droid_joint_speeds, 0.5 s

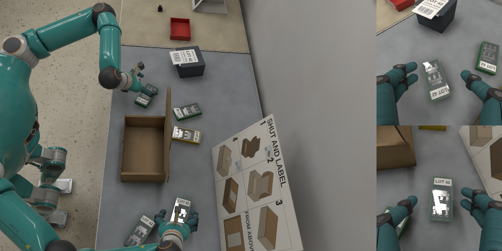R joints 92 65 -24 55 -78 95 -161, 667 -315 72, 20 64 -75, 98 -17 11, 76, tips 0 -47 146, 12 46 147, -12 46 147. L joints 129 58 -77 115 -111 116 29, 552 183 102, 50 49 -72, 67 -74 -3, 75, tips 0 47 145, 12 -45 147, -12 -45 147. Torso joints 330. Base. Camera 559 -571 1045, 13 52 -85, 99 -4 13

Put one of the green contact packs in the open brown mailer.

[0.01, 0.00, 0.00, 0.00, 0.00, 0.00, 0.01, 0.40, 0.000, 0.000, 0.000, 0.000, 0.000, 0.000, 0.000, 0.000, 0.000, 0.11, -0.19, -0.27, -0.34, 0.33, -0.01, 0.31, 0.40, 0.000, 0.000, 0.000, 0.000, 0.000, 0.000, 0.000, 0.000, 0.000, -0.003, 0.000, 0.000, 0.000]
